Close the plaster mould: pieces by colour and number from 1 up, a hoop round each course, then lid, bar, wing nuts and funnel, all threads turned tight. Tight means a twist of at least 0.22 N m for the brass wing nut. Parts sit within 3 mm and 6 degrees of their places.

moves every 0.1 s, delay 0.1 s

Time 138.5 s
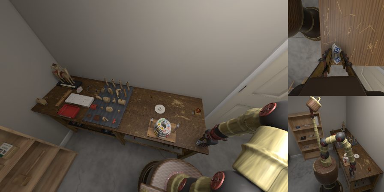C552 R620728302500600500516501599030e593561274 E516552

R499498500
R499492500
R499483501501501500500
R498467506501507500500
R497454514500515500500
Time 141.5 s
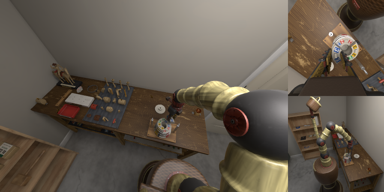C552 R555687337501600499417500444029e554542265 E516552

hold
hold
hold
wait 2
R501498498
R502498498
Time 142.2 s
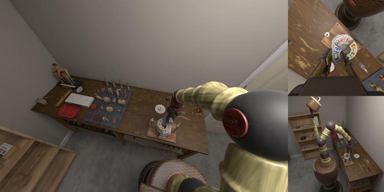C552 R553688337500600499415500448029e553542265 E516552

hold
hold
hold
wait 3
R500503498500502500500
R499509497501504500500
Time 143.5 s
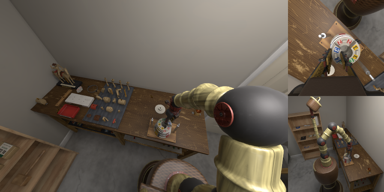C552 R553697336500600500413500451029e553545270 E516552

R500508498
hold
hold
R501500499500501500510
R501499499500501500511
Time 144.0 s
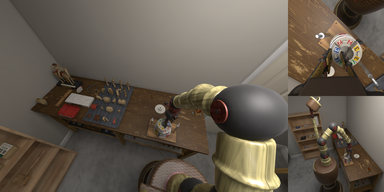C552 R553700336500600500413500451029e552547273 E516552

hold
hold
hold
R500497498
hold
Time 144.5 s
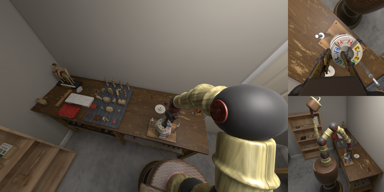C552 R553700335500600500413500451041e553547273 E516552

hold
hold
R501499499
hold
R501495499
R501490499
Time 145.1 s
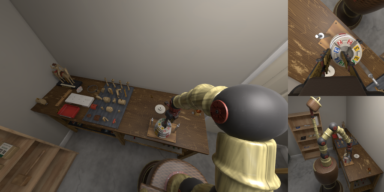C552 R553700335500600500413500451041e553547273 E516552

R501479499
R500466498
R500457498
R501455498
R501463498
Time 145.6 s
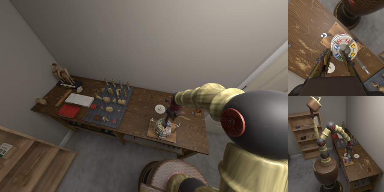C552 R553688335500600500413500451041e552542264 E516552

R501474500
R500487500
hold
R501498499
R501498498
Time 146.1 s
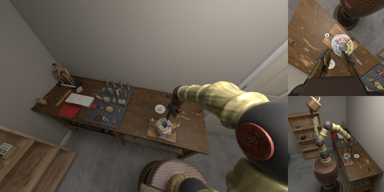C552 R553678336500600500413500451041e552539257 E516552

hold
hold
hold
B500501500
B500505500
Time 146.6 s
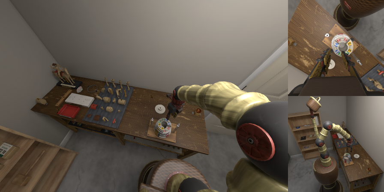C552 R553677336500600500413500451041e552538257 E516552

B500510500
B500516500
B499522500
B499528500
B499533500
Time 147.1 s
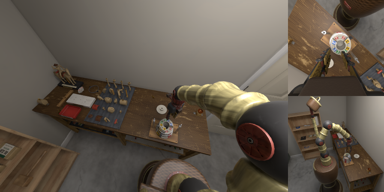C552 R552678336500600500413500451041e551539257 E516552

B499538500
B499543500
B499547500
B499551500
B498555500
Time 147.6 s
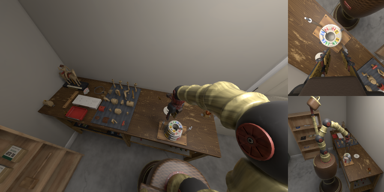C552 R552677336500600500413500451041e549539258 E516552

B498559500
B498561501
B498564501
B498566500
B498568500
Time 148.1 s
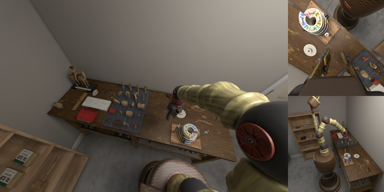C552 R552677336500600500413500451041e552539257 E516552

B498568500
B498569500
B498569500
B498569500
B498567500
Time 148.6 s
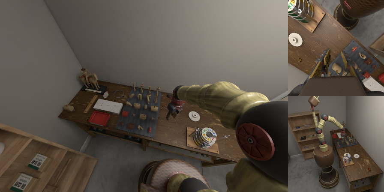C552 R553677336500600500413500451041e552539257 E516552

B498566500
B498564500
B499562500
B499559500
B498556500
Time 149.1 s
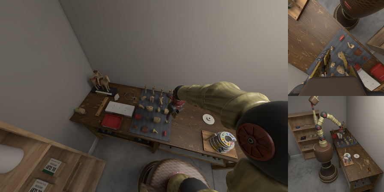C552 R553677336500600500413500451041e553538257 E516552

B498552500
B499548500
B499544501
B499539500
B499534500
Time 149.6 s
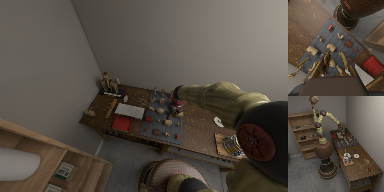C552 R553677336500600500413500451041e553538257 E516552

B499528500
B499523500
B499518500
B500512500
B500506500
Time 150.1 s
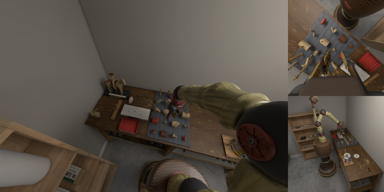C552 R553677335500600500413500451041e553538257 E516552

hold
hold
hold
hold
hold
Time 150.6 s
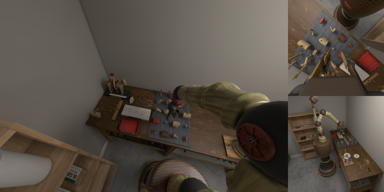C552 R553677336500600500413500451041e552539257 E516552

hold
hold
hold
R496498503500496500512
R488498510500490500500
R476499521500480500500
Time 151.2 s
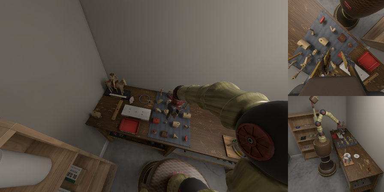C552 R552677336500600500413500450041e552539257 E516552

R466499530500471500500
R457499539500463500500
R452498543500459501500
R450498544500457501500
R450498544501457501500
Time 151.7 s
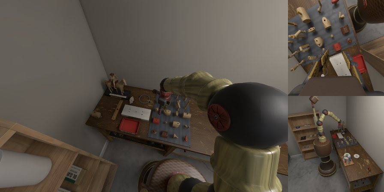C552 R534678352501600499449500414053e546543271 E516552

R450498544501457501500
R451498544501457501500
R451500545501457501500
R451505545501457501500
R451515545500458501500
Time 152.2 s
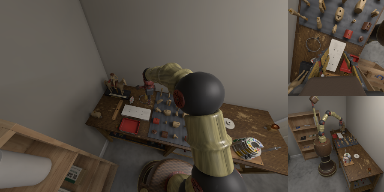C552 R510678375501600499521499402053e535553289 E516552

R452526543500459501500
R455537540501461501500
R458543538501463502500
R462547535501466502500
R464549533502468501500
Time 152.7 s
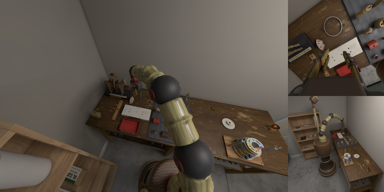C552 R486692396501600498579498439053e521574309 E516552

R469547528502472501500
R475541522502478501500
R486528513501487501500
R495516506501494501500
R501505501
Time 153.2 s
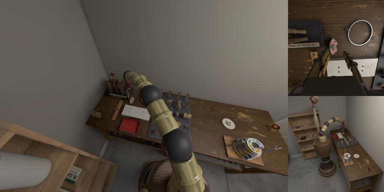C552 R472714408501600498597499477053e512599321 E516552

hold
R501498499501500501500
hold
hold
R497501503
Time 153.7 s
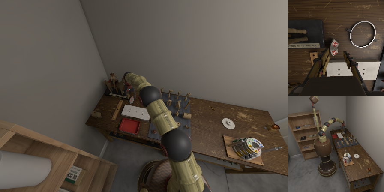C552 R471716409500600499598500479053e511601322 E516552

R494505506
R495515505
R498523502501501500469
R500523499
R501516498501500500465
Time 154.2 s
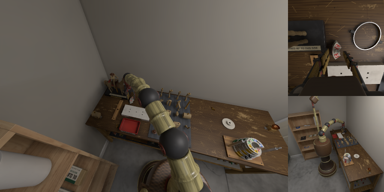C552 R470722412500600499598500479053e510608324 E516552

R501507498
hold
hold
hold
hold
